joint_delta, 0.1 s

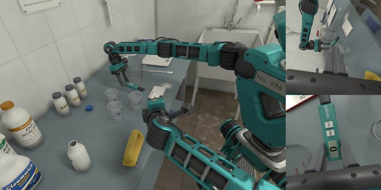R joints 79 63 -73 33 -90 107 -152, 412 -595 947, -18 28 -94, 84 55 0, 33. L joints 84 9 -86 78 -32 48 -153, 403 -193 1087, -37 -88 -30, -1 33 -95, 0. Torso joints 201. Camera 605 235 1469, -27 -76 -59, -92 38 -7

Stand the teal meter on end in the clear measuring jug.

R547549512593486522541467
